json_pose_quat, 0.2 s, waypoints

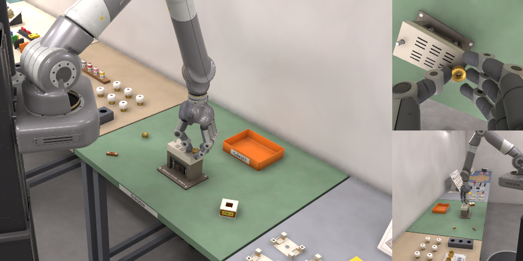R 486 167 130, 1 0 -100, 82 -57 1, 20, tips 0 -21 175, 30 15 176, 0 23 179, -30 16 177. Base. Camera 62 -1297 1123, 24 82 -52, 97 -25 4
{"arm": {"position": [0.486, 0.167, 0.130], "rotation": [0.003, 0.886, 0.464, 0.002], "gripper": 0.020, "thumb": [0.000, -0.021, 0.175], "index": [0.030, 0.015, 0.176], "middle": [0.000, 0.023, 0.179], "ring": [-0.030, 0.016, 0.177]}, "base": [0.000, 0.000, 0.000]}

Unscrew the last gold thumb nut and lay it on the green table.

{"arm": {"position": [0.487, 0.165, 0.130], "rotation": [-0.002, 0.745, 0.668, 0.000], "gripper": 0.005, "thumb": [0.000, -0.013, 0.172], "index": [0.030, 0.016, 0.176], "middle": [0.000, 0.014, 0.176]}}
